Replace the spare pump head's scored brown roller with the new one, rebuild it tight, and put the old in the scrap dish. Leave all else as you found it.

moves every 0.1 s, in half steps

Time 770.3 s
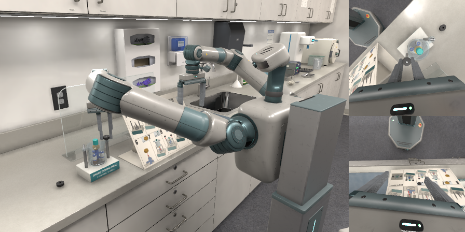C520 R526598550500600500422500438128e589545606 L430618505500600500404500473028e460545425

L502496500500346500500
L502496500500346500500
L502496500500346500500e516464518
L502496500500346500500
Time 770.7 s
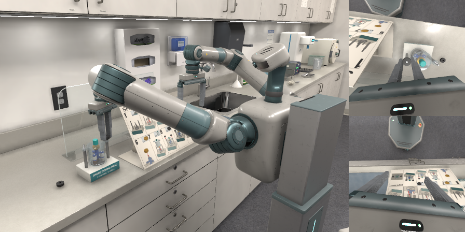C520 R526598550500600500422500438128e589545605 L430618505500600500455500410028e463539427

L502496500500346500500
L502496500500346500500
L502496500500346500500
L502496500500346500500
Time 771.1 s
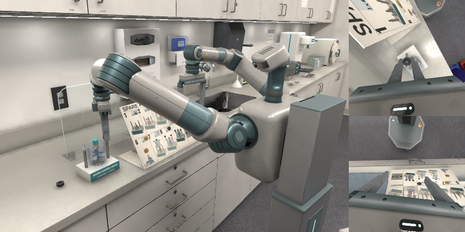C520 R526598550500600500422500438128e589545605 L430618505501600500546500411028e467532430

L502496500500346500500
L502496500500354502500
L502496500500392502500
hold
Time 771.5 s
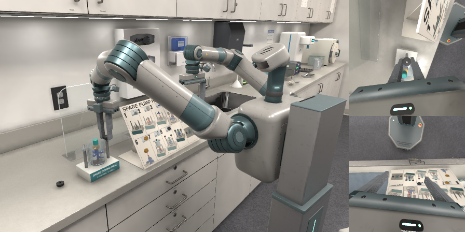C520 R526598550500600500422500438128e589545605 L430618505500600501595500469028e472524435

L502496500500474500500
hold
hold
hold
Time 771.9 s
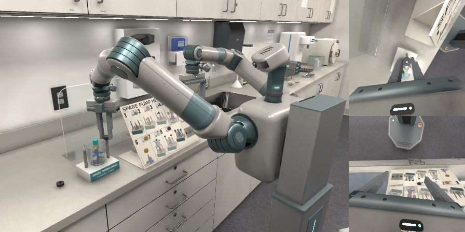C520 R526598550500600500422500438128e589545605 L430618505500600501598500480028e473523436

L502496500500500502510
hold
hold
hold
